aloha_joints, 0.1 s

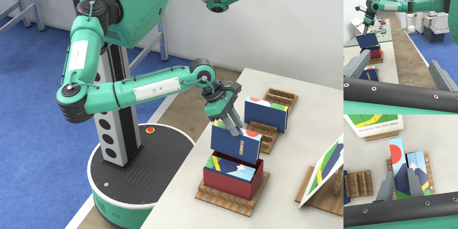R joints 80 64 -74 103 69 -73 -142, 671 -389 251, 51 2 -86, 3 -100 0, 25. L joints 18 37 4 120 -54 82 -61, 441 204 339, -10 -99 -7, -96 11 -27, 110. Torso joints 698. Base. Camera 1125 -1441 1338, -40 63 -67, 87 48 -8
[0.320, 0.652, 0.069, 2.089, -0.943, 1.435, -1.070, 1.00, 1.396, 1.122, -1.286, 1.800, 1.203, -1.274, -2.479, 0.23, 0.698, 0.000, 0.000, 0.000]

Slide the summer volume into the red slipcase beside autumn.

[0.320, 0.651, 0.069, 2.088, -0.943, 1.435, -1.070, 1.00, 1.388, 1.117, -1.289, 1.793, 1.204, -1.271, -2.480, 0.00, 0.698, 0.000, 0.000, 0.000]
